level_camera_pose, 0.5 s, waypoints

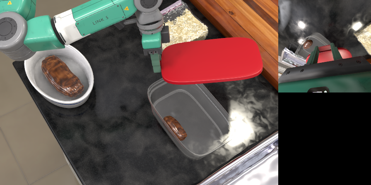R 72 868 634, 19 95 -25, 6 24 97, 39. Camera 1911, 2 85 52, 100 -2 0
R518717409519595475506524597039

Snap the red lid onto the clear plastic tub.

R519719409516596477562508578029
